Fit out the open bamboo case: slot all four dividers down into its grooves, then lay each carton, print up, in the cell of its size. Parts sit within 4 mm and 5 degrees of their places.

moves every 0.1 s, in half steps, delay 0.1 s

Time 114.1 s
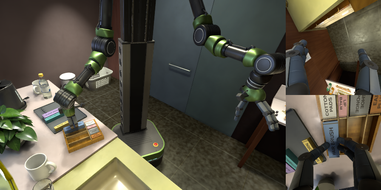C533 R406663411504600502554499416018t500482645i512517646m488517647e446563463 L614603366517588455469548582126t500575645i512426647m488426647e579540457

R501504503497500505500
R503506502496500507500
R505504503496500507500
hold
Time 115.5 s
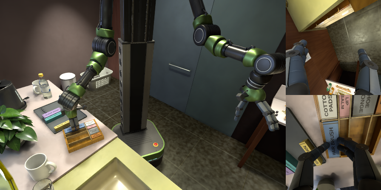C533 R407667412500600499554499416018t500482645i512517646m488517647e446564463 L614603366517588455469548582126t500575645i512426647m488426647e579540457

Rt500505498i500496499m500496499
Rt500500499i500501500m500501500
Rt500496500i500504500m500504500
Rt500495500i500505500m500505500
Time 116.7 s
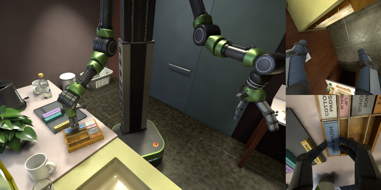C533 R406662412500600499555499417025t500478646i512520647m488520646e448564466 L614603366517588455469548582126t500575645i512426647m488426647e579540457

R436486533500476500500t500506500i500495500m500495500
R410498547502468501500t500504499i500498499m500497499
R407508549502466501500t500506498i500495499m500495499
R420516544502472501500t500501500i500499500m500499500
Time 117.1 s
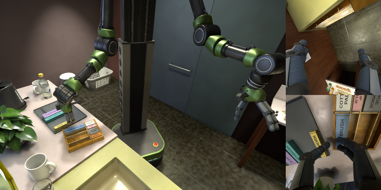C533 R393661418501600500568499427013t500485645i512515646m488516646e447564469 L614603366517588455469548582126t500575645i512426647m488426647e579540457

R451522528502482501500t500499500
R477522514
R495516504
R502508501499500502500
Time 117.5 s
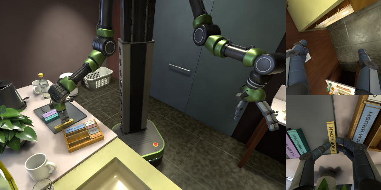C533 R387664422501600501574500432013t500484645i512515646m488515646e445564467 L614603366517588455469548582126t500575645i512426647m488426647e579540457

hold
hold
hold
R499506502
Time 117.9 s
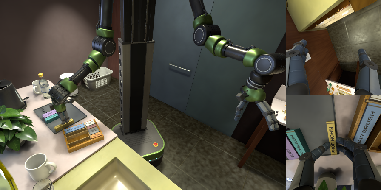C533 R387665421500600500574500432014t500484645i512515646m488515646e445564467 L614603366517588455469548582126t500575645i512426647m488426647e579540457

R500512500
R500516500
R500516500
R501512503
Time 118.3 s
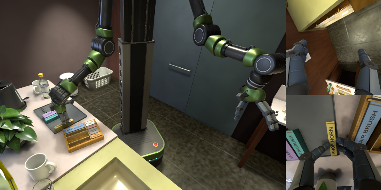C533 R387668421500600500574500432014t500484645i512515647m488515646e444564466 L614603366517588455469548582126t500575645i512426647m488426647e579540457

R501508503
hold
hold
Rt500499501
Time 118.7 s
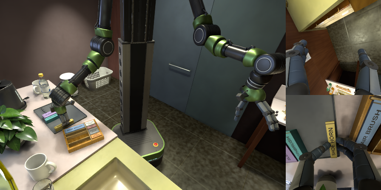C533 R387669421500600500574500432014t500484645i512515647m488515646e443564465 L614603366517588455469548582126t500575645i512426647m488426647e579540457

Rt500503501i500495500m500496500
hold
Rt500505500i500495500m500496500
Rt500506500i500499500m500495500
hold
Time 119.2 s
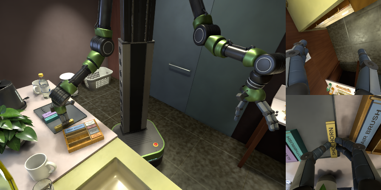C533 R386668421500600500574500432008t500486646i512512647m488511647e443564465 L614603366517588455469548582126t500575645i512426647m488426647e579540457

Rt500507499m500495500
R502504501t500508499m500494500
Rt500503498i500498499m500498499
Rt500506497i500495499m500495498
